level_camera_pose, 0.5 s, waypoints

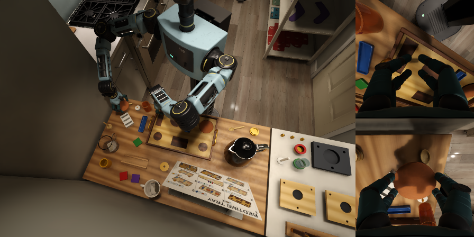R -469 964 526, 0 100 0, 26 0 97, 76, tips 19 -45 131, 19 46 131, -19 46 131, -19 -45 131. L -179 953 469, 0 100 0, 97 0 26, 12, tips 19 14 131, 19 -14 131, -19 -14 131, -19 15 131. Base. Camera 1035, -8 92 39, 100 9 0
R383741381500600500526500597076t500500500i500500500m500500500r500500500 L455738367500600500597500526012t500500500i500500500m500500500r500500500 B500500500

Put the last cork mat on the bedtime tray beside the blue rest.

R383741381500600500527500596061t500514500i501478499m501479499r501521499 L449736353500600501546499589012i500499500r500499500
